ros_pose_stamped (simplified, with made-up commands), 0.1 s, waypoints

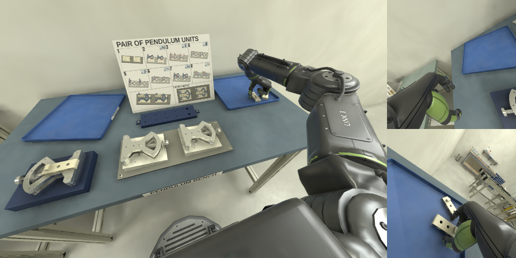R 551 -537 20, 0 -5 -100, -18 -98 5, 26, tips 15 19 124, 15 75 125, 6 44 75, -10 40 66, -22 39 60. L 420 479 180, 1 0 -100, -96 -26 0, 49, tips 15 -14 124, 24 -79 126, 6 -79 125, -10 -40 66, -22 -39 59. Base. Camera 96 -26 407, 64 -22 -74, -33 -94 0
right_pose: {position: {x: 0.5505, y: -0.5371, z: 0.0204}, orientation: {x: 0.996, y: -0.091, z: 0.002, w: 0.026}}
right_gripper: {position: 0.0256}
right_thumb: {thumb_x: 0.0150, thumb_y: 0.0189, thumb_z: 0.1244}
right_index: {index_x: 0.0150, index_y: 0.0754, index_z: 0.1250}
right_middle: {middle_x: 0.0062, middle_y: 0.0436, middle_z: 0.0746}
right_ring: {ring_x: -0.0099, ring_y: 0.0401, ring_z: 0.0663}
right_little: {little_x: -0.0216, little_y: 0.0388, little_z: 0.0600}
left_pose: {position: {x: 0.4202, y: 0.4793, z: 0.1795}, orientation: {x: -0.795, y: 0.607, z: -0.002, w: 0.001}}
left_gripper: {position: 0.0494}
left_thumb: {thumb_x: 0.0148, thumb_y: -0.0143, thumb_z: 0.1245}
left_index: {index_x: 0.0240, index_y: -0.0786, index_z: 0.1257}
left_middle: {middle_x: 0.0062, middle_y: -0.0788, middle_z: 0.1251}
left_ring: {ring_x: -0.0102, ring_y: -0.0398, ring_z: 0.0661}
left_little: {little_x: -0.0216, little_y: -0.0391, little_z: 0.0592}
base: {forward: 0.0000, left: 0.0000, turn_left: 0.000}

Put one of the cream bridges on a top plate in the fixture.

right_gripper: {position: 0.0183}
right_thumb: {thumb_x: 0.0150, thumb_y: 0.0239, thumb_z: 0.1244}
right_index: {index_x: 0.0150, index_y: 0.0714, index_z: 0.1250}
right_middle: {middle_x: 0.0061, middle_y: 0.0434, middle_z: 0.0742}
right_ring: {ring_x: -0.0097, ring_y: 0.0402, ring_z: 0.0654}
right_little: {little_x: -0.0214, little_y: 0.0389, little_z: 0.0601}
left_pose: {position: {x: 0.4205, y: 0.4802, z: 0.1795}, orientation: {x: -0.790, y: 0.613, z: -0.001, w: 0.000}}
left_thumb: {thumb_x: 0.0148, thumb_y: -0.0144, thumb_z: 0.1245}
left_index: {index_x: 0.0240, index_y: -0.0785, index_z: 0.1257}
left_middle: {middle_x: 0.0062, middle_y: -0.0787, middle_z: 0.1250}
left_ring: {ring_x: -0.0102, ring_y: -0.0399, ring_z: 0.0663}
left_little: {little_x: -0.0215, little_y: -0.0390, little_z: 0.0592}
base: {forward: 0.0004, left: 0.0002, turn_left: -0.001}
